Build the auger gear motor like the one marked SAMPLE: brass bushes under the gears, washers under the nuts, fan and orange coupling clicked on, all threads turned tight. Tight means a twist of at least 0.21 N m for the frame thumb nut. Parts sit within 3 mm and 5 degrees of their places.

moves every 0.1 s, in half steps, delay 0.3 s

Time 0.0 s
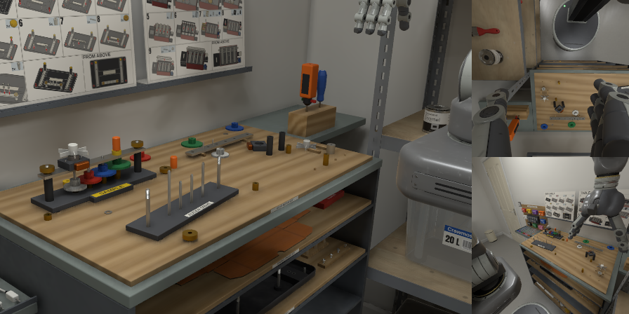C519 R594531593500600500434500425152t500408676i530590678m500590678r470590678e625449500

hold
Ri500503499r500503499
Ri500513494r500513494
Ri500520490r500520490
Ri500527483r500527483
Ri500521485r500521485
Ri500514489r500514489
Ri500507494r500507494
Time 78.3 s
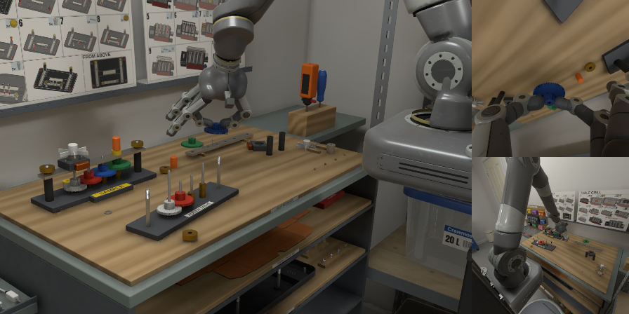C519 R490595575488592538401493485015t500478658i530608669m500516660r470609669e562458529

R478498376498524499500
R478502378500524500500
R481514390500524500500
R483524406498522499500
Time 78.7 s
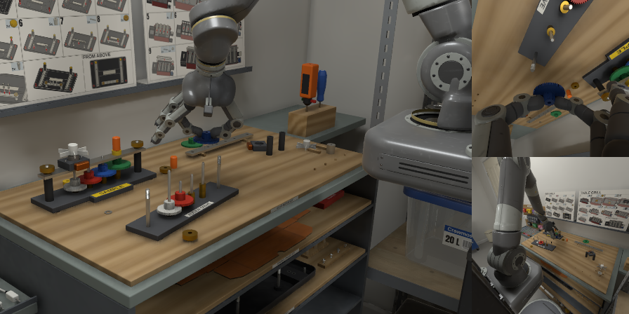C519 R485593547495592539400494502015t500478658i530608669m500516660r470609669e557458520

R487528443498516499500
R494528478500508500500
R499520497
hold
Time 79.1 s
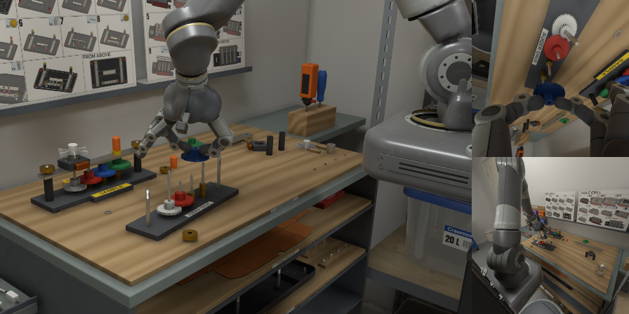C519 R481596523503592540402494521015t500478658i530608669m500516660r470609669e548463512

hold
Ri500501499r500501499
hold
R501504503498500499500
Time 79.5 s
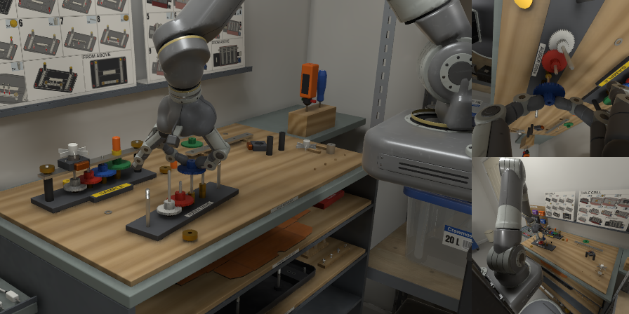C519 R480600520504592540403494524015t500478658i530608669m500516660r470609669e543465511

R501510503499500497500
R499514502
R500514500
R500512500
R502510501
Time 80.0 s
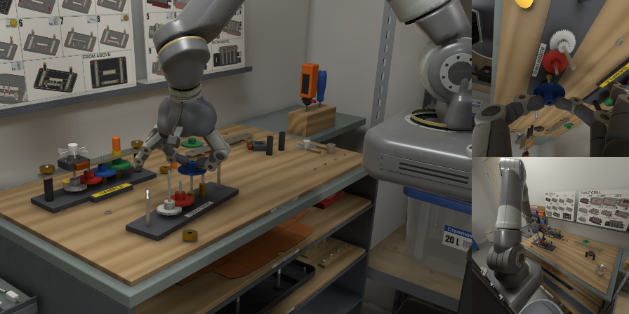C519 R480601520505592539403495524015t500478658i530609668m500516660r470610668e543466511

R500508500
hold
hold
R502498501
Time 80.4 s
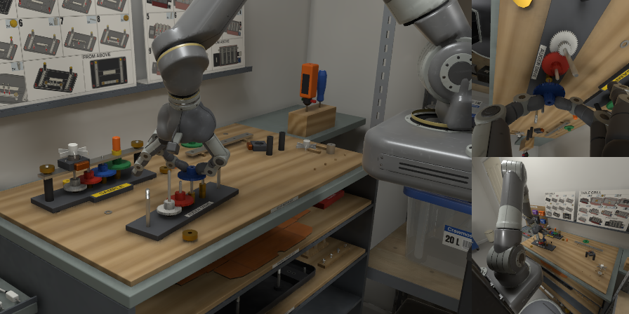C519 R480604520505592539403495524015t500478658i530609668m500516660r470610668e541467511

hold
R500510500
R500522500
R500530500
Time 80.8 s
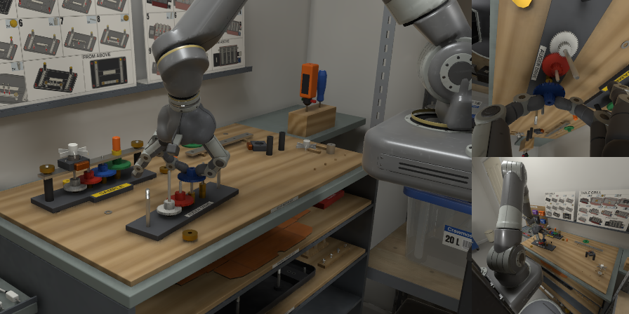C519 R480604520505592539403495524015t500478658i530609668m500516660r470610668e541468511

R500534500
R500528500
R500516500
R502508501
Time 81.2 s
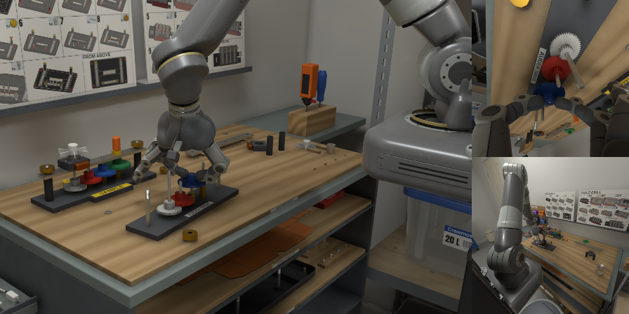C519 R480609520505592539403495524015t500478658i530609668m500516660r470610668e537471511

hold
hold
Ri500501500m500498499r500501500
Rt500501500m500499500
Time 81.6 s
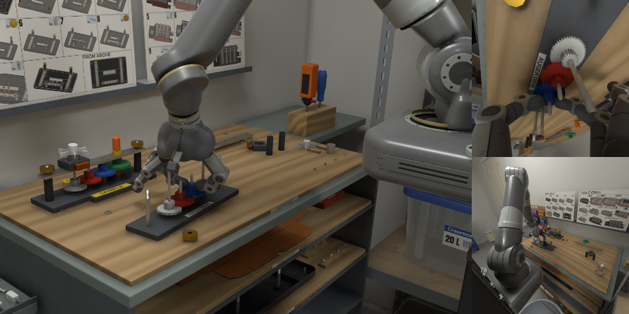C519 R480613520505592539403495524015t500478658i530609668m500516660r470610668e536472511

Rt500499500i500499500m500501500r500499500
Rt500498500i500499500m500502500
Rt500496500m500503500
Rt500495500m500504500
Rt500494500i500506496m500506500r500507496
Ri500509494r500509494
Rt500496500i500509494r500510493
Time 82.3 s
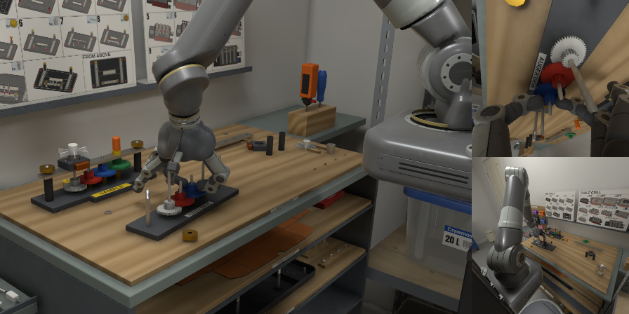C519 R480613520505592539403495524019t500477658i530609668m500518660r470609668e536472511

Ri500508494r500509493
R500498500t500500501i500507495
R500490500i500505496r500504497
R500478500t500503501r500502498
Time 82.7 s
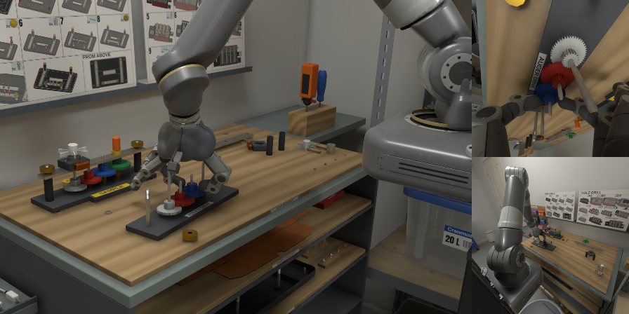C519 R480613520505592539403495524029t500471657i530617663m500524660r470617663e536472511

R499462502i500501499
R499448508t500502500
R495440533
R491440563
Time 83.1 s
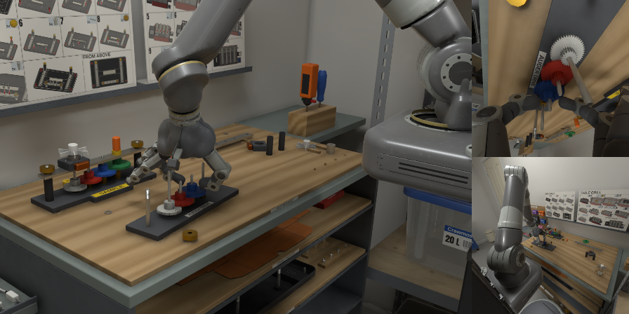C519 R480610520505592539403495524030t500471658i530624658m500524660r470624658e537471511

R490454591
R492472607e518494545
R492488616500494500500
R493500619498488499500
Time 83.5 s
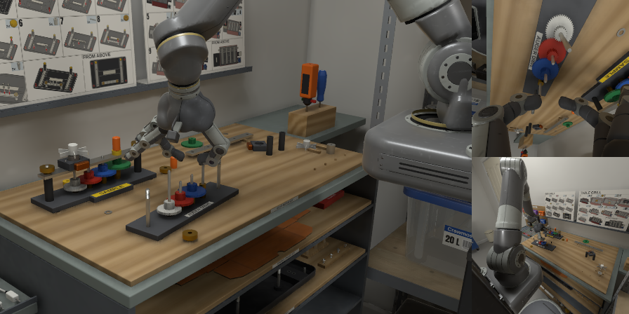C519 R479597530505592539403495524028t500473658i530624657m500524660r470624657e546464515

R494508617497482501500
R494512617499476502500
R497516616497474501500
R497520616497472503500
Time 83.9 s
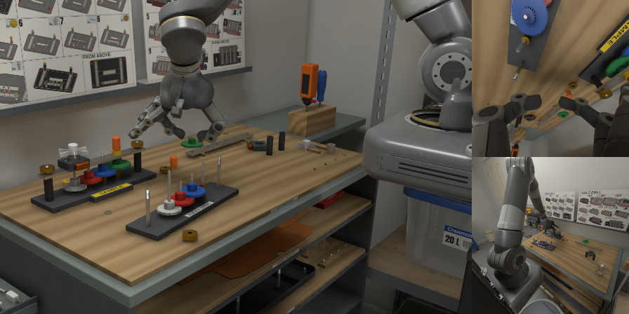C519 R478595552504592538402496520028t500473658i530624657m500524660r470624657e548464524

R494522617497470503500
R495524615496468500500
R495528615496468500500
R496530613495468502500
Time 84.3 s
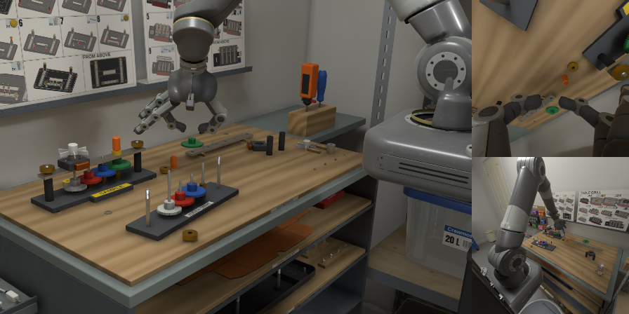C519 R476598578496593536400495500028t500473658i530624657m500524660r470624657e550467536

R496530613495468502500
R495532611497468501500e528560592
R492532601497472501500
R492528586497480501500
